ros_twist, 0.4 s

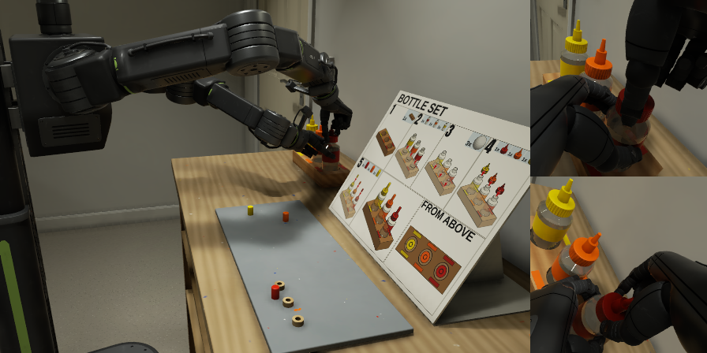R 659 -157 122, -1 0 -100, 95 32 -1, 16, tips 11 19 104, 13 58 105, 5 37 58, -8 33 52, -17 32 47. L 657 -157 79, 73 -38 -57, -46 -89 0, 38, tips 13 -14 104, 20 -64 106, 7 -65 105, -8 -35 47, -19 -35 42. Base. Camera 2 -1088 406, 42 85 -33, 89 -45 0

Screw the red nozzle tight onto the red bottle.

right_twist: {linear: {x: 0.002, y: -0.002, z: -0.002}, angular: {x: 0.00, y: -0.01, z: -1.86}}
right_gripper: {position: 0.001}
right_thumb: {thumb_x: 0.004, thumb_y: 0.002, thumb_z: -0.002}
right_index: {index_x: 0.000, index_y: 0.000, index_z: 0.000}
right_middle: {middle_x: 0.000, middle_y: 0.000, middle_z: -0.006}
right_ring: {ring_x: -0.002, ring_y: 0.000, ring_z: -0.008}
right_little: {little_x: -0.001, little_y: 0.000, little_z: -0.005}
left_twist: {linear: {x: 0.000, y: 0.000, z: 0.000}, angular: {x: 0.00, y: 0.00, z: 0.00}}
left_gripper: {position: 0.023}
left_thumb: {thumb_x: 0.000, thumb_y: 0.000, thumb_z: 0.000}
left_index: {index_x: 0.000, index_y: 0.000, index_z: 0.000}
left_middle: {middle_x: 0.000, middle_y: 0.000, middle_z: 0.000}
left_ring: {ring_x: 0.000, ring_y: 0.000, ring_z: 0.000}
left_little: {little_x: 0.000, little_y: 0.000, little_z: 0.000}
cmd_vel: {linear: {x: 0.000, y: 0.000}, angular: {z: 0.000}}
